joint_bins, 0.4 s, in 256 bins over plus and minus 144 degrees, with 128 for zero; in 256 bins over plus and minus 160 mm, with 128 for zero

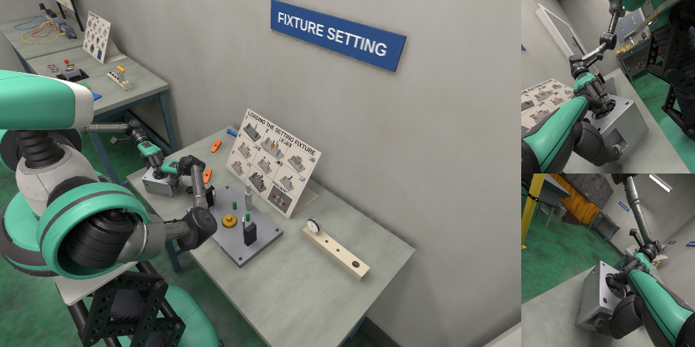R joints 46 -2 -71 66 88 -54 -64, 339 236 65, -9 28 -96, -29 91 29, 49, tips 15 15 125, 23 79 126, 6 78 125, -10 40 67, -22 39 60. L joints 9 67 -30 77 135 -80 -103, 327 336 65, -11 -43 -89, -12 90 -42, 51, tips 15 -14 124, 24 -80 125, 6 -80 125, -10 -40 66, -21 -39 59. Torso joints 389. Base. Camera 8 -691 963, 50 53 -68, 73 -68 0

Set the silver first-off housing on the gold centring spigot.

128 128 128 128 128 128 128 111 128 124 128 128 122 128 128 123 128 128 128 128 128 128 128 128 128 128 129 128 129 128 107 128 127 128 128 132 128 128 133 128 128 128 128 128 128 128 128 128 128 128
